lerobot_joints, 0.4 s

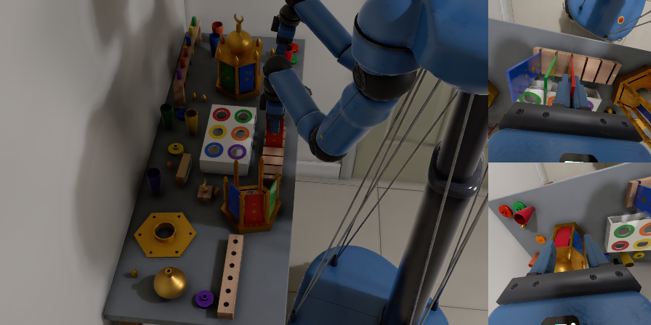R joints 23 4 112 0 -102 -36, 467 -379 213, 22 -9 -97, -21 97 -14, 54. L joints -48 19 76 0 -94 62, 396 -134 111, 0 0 -100, -25 97 0, 8. Torso joints 815. Base. Camera -1 1154 1404, 24 -63 -73, -93 -36 0
{"right_j1.pos": 22.9, "right_j2.pos": 4.4, "right_j3.pos": 112.2, "right_j4.pos": 0.0, "right_j5.pos": -102.5, "right_j6.pos": -36.2, "right_grip.pos": 58, "left_j1.pos": -47.8, "left_j2.pos": 18.8, "left_j3.pos": 75.6, "left_j4.pos": 0.0, "left_j5.pos": -94.3, "left_j6.pos": 62.2, "left_grip.pos": 8, "t1.pos": 815.4, "forward.pos": 0.0, "left.pos": 0.0, "turn_left.pos": 0.0}

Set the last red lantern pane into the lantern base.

{"right_j1.pos": 22.8, "right_j2.pos": 4.4, "right_j3.pos": 112.2, "right_j4.pos": 0.0, "right_j5.pos": -102.5, "right_j6.pos": -36.2, "right_grip.pos": 58, "left_j1.pos": -46.0, "left_j2.pos": 16.2, "left_j3.pos": 85.1, "left_j4.pos": 0.1, "left_j5.pos": -101.1, "left_j6.pos": 61.9, "left_grip.pos": 0, "t1.pos": 815.4, "forward.pos": 0.0, "left.pos": 0.0, "turn_left.pos": 0.0}
